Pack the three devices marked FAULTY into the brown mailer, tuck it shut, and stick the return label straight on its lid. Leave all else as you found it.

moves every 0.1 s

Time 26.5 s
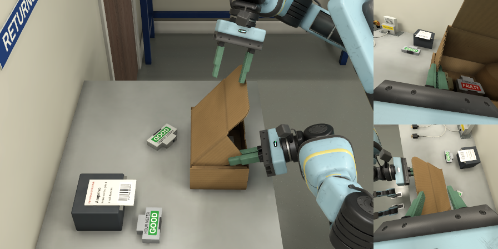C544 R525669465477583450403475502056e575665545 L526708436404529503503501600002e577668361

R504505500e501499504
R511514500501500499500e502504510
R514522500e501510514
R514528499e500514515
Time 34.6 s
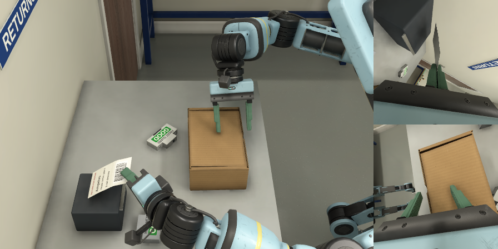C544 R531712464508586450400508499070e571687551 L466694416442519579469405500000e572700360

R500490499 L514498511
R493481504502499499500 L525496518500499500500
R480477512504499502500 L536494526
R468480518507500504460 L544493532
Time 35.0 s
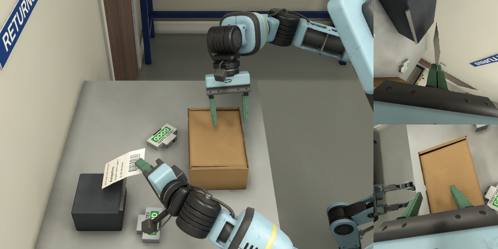C544 R527705467509588453400509498070e571683547 L476692424441519579469405500000e577700351

R460487523509500505460 L547494535500499500500
R461492522509500505460 L545495533
R473495516506500504460e499486483 L537497527
R484498510504500503469 L529499522e507471494
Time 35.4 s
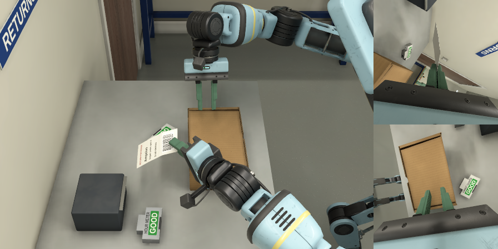C544 R513701475503593463400503498017e570676538 L494691437440519578469405499000e584690342

R488498507503500503500 L525499520500500500500e507465499
R491499505502500502500 L523500518e506469501
L521503516e503488500
R499499500 L519503514500501499500e499510498
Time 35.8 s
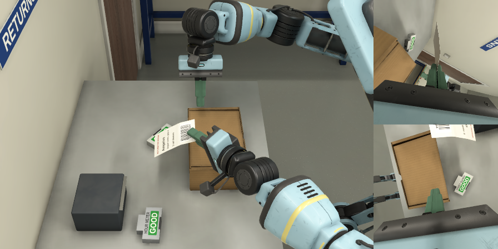C544 R509701477501594466400500498000e570675536 L504691444440519578469405500000e586679342

L517503513e497519498
L516503512e497517499
Re500500500 L519504515e497518500
L530505523e494526503
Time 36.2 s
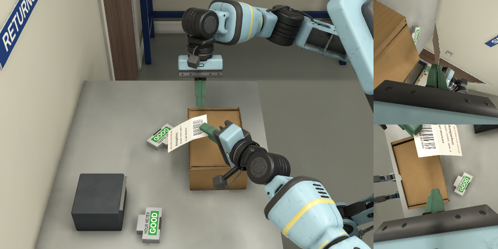C544 R509701477501594466400500498000e570674536 L512692450440519578469405500000e585687341

L538508528e491535508
L534508525e490539512
L525506519e492533511
L513504510
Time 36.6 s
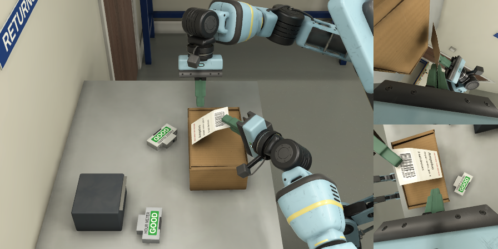C544 R509701477501594466400500498000e570674536 L526695460440519578469405500000e581701345

R500500500
hold
L500500500
hold
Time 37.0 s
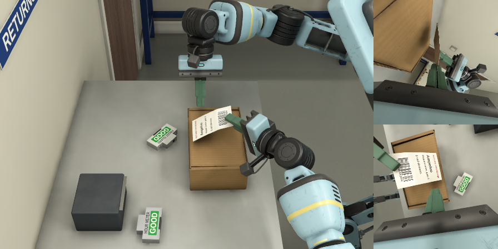C544 R509701477501594466400500498000e570674536 L527695461440519578469405500000e581702346

hold
hold
hold
R499500499
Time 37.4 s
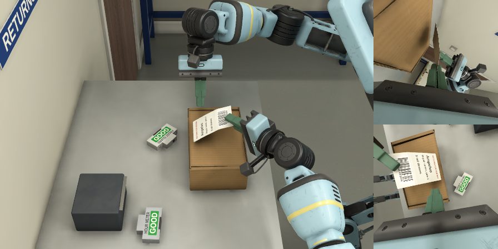C544 R509701477501594466400500498000e570674536 L527695461441519578469405500000e581702346

hold
hold
hold
L503509500500499500500e501514501
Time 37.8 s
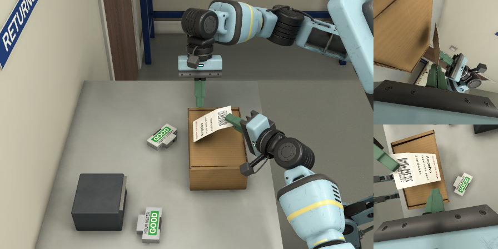C544 R509701477501594466400500498000e570674536 L527695461440519578469405500000e581702346

R500500499 L506518500e502526503
R500503490 L507523501e504532502
R500505479 L507522500e506531501
R500508467 L507519500e506529503
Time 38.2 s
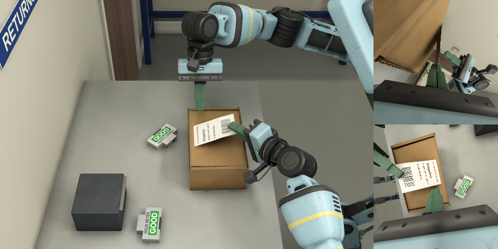C544 R509702473501594466400500498000e569675533 L530703461440519578469405499000e582714347

R500511459 L505516500e506525503
R500519466 L503509500e504515502
R500524478 L501503500
R500524491
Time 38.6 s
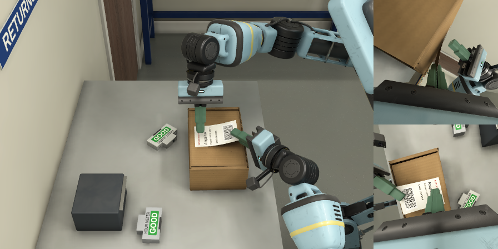C544 R509709459501594466400500498000e568678523 L531708461440519578469405499000e584721348

R500518497 L500501501500500500510
R500510500 L500500500500500500509
L501499499
L506497491e506503494
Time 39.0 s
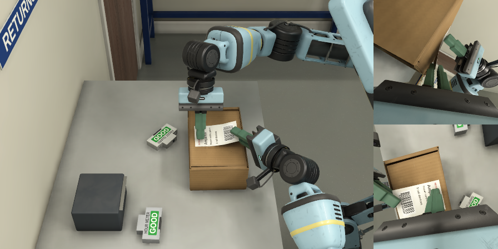C544 R509712458500594465400500498000e567680524 L532707461440519578469405499009e584721348

R501506500 L511494482e513504486
R503499500 L512488469
R508492500 L510482459500500500540
R519491500 L507478449500500500540e536469456
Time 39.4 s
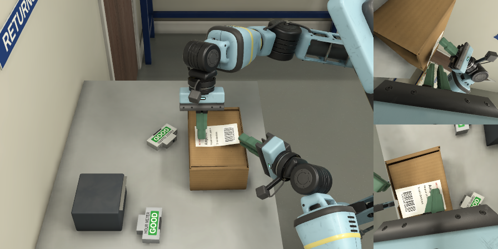C544 R510711458501594466400500498000e567679525 L536703449440519577469405499013e592719337

R528496501 L504477443500500500538e543463457
R521507501 L502479442e549466460
R508513500 L500482445e547471470
R501512500 L500487453
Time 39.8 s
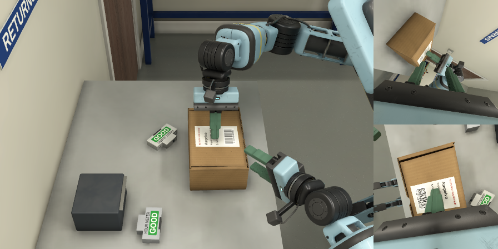C544 R519713458500594466400500498000e568681533 L537694425440519577469405500051e612704321

L500491464
R502499500 L500496479
R506492500 L499499493
R516490500 L499500500
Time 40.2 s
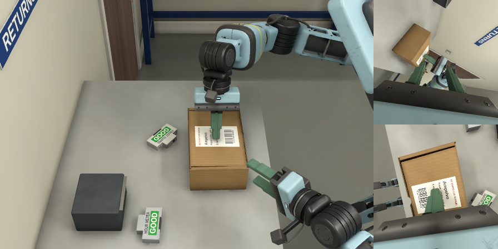C544 R520712458501594466400500498000e568680534 L537692414440519577469405499051e621701317

R527495501
R523505501e503502517
R511513500e501503509
R502512499
